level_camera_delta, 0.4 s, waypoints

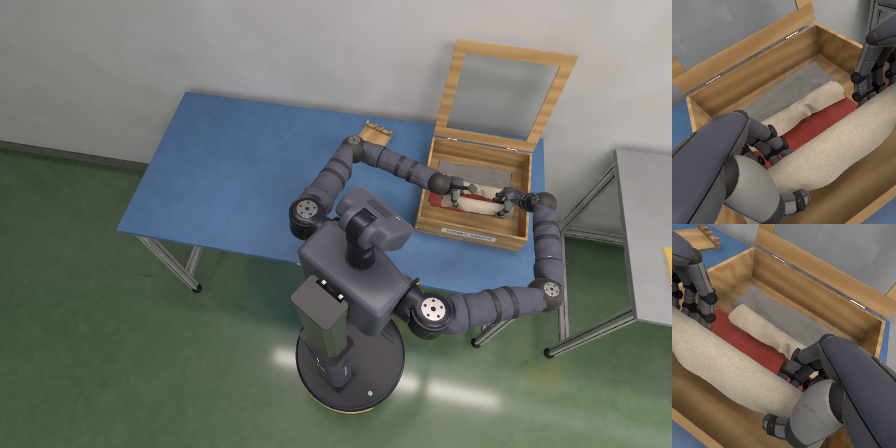R 535 1332 759, -33 94 -6, 6 8 99, 30, tips 15 20 125, 21 68 126, 4 63 126, -12 60 121, -28 58 109. L 399 1329 794, 26 94 -21, -42 -8 -90, 32, tips 19 -18 125, 21 -67 126, 4 -64 126, -13 -60 122, -28 -59 109. Base. Camera 2341, -3 88 47, 100 4 0

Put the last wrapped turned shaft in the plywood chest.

R499515501496500501485t501519496i499488497m501495498r500498499l500500500 L498516501496501501485t497477495i500513496m500507497r501503499l500500500
